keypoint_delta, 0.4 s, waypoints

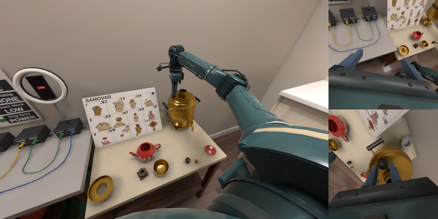R 58 294 585, 0 100 0, -7 0 100, 31. L -492 254 21, 11 70 71, 99 0 -16, 110. Base. Camera 570, 0 58 81, 100 0 0

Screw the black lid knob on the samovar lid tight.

R500508500540500525460500475 L500500500500501500500500501 B500500500
